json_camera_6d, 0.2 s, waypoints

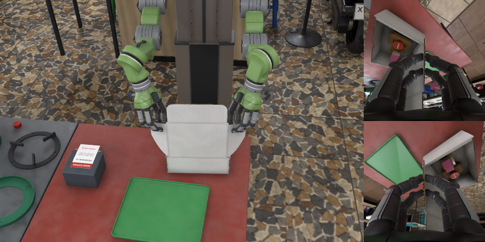R -81 21 1422, 30 86 42, 62 -51 60, 0, tips 19 -6 145, 18 6 145, -18 6 146, -18 -6 145. L 186 24 1400, -26 85 46, 50 53 -69, 0, tips 18 5 146, 18 -7 146, -18 -6 145, -18 6 145. Base. Camera 1179, -4 -74 -68
{"right": {"position": [-0.081, 0.021, 1.422], "rotation": [-0.725, -0.081, 0.684, 0.619, -0.511, 0.597], "gripper": 0.000, "thumb": [0.019, -0.006, 0.145], "index": [0.018, 0.006, 0.145], "middle": [-0.018, 0.006, 0.146], "ring": [-0.018, -0.006, 0.145]}, "left": {"position": [0.186, 0.024, 1.400], "rotation": [0.829, -0.049, 0.557, 0.495, 0.527, -0.691], "gripper": 0.000, "thumb": [0.018, 0.005, 0.146], "index": [0.018, -0.007, 0.146], "middle": [-0.018, -0.006, 0.145], "ring": [-0.018, 0.006, 0.145]}, "base": [0.000, 0.000, 0.000]}

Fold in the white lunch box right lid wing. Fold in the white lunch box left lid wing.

{"right": {"position": [-0.077, 0.016, 1.429], "rotation": [-0.618, -0.135, 0.774, 0.741, -0.428, 0.517], "gripper": 0.000, "thumb": [0.019, 0.021, 0.127], "index": [0.018, -0.032, 0.117], "middle": [-0.018, -0.033, 0.117], "ring": [-0.018, 0.031, 0.117]}, "left": {"position": [0.182, 0.020, 1.407], "rotation": [0.738, -0.110, 0.666, 0.632, 0.458, -0.625], "gripper": 0.000, "thumb": [0.018, -0.021, 0.128], "index": [0.018, 0.032, 0.116], "middle": [-0.018, 0.032, 0.117], "ring": [-0.018, -0.032, 0.117]}, "base": [0.000, 0.000, 0.000]}
